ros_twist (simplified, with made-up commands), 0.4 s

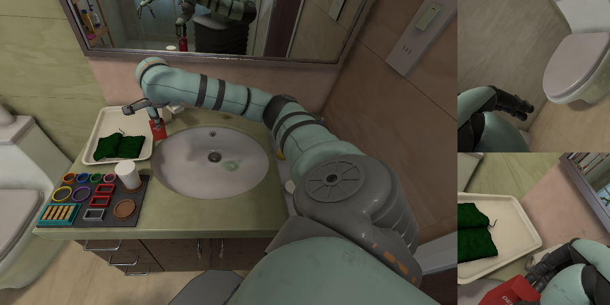R 557 -261 199, -1 0 -100, 96 -27 -1, 16, tips 13 25 104, 18 53 106, 3 54 106. L 399 328 138, 0 0 -100, -87 -50 0, 81, tips 13 10 103, 18 -89 104, 3 -90 105. Base. Head -46 45. Camera 98 -59 600, 42 -51 -75, -72 -69 7

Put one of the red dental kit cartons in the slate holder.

right_twist: {linear: {x: 0.039, y: 0.242, z: 0.003}, angular: {x: -0.01, y: -0.01, z: -0.34}}
right_gripper: {position: 0.001}
right_thumb: {thumb_x: 0.000, thumb_y: 0.000, thumb_z: 0.000}
right_index: {index_x: 0.000, index_y: 0.000, index_z: 0.000}
right_middle: {middle_x: 0.000, middle_y: 0.000, middle_z: 0.000}
left_twist: {linear: {x: 0.000, y: 0.001, z: 0.000}, angular: {x: 0.00, y: 0.00, z: 0.00}}
left_gripper: {position: 0.081}
left_thumb: {thumb_x: 0.000, thumb_y: 0.000, thumb_z: 0.000}
left_index: {index_x: 0.000, index_y: 0.000, index_z: 0.000}
left_middle: {middle_x: 0.000, middle_y: 0.000, middle_z: 0.000}
cmd_vel: {linear: {x: 0.000, y: 0.000}, angular: {z: 0.000}}
head: {pan: 0.00, tilt: 0.00}
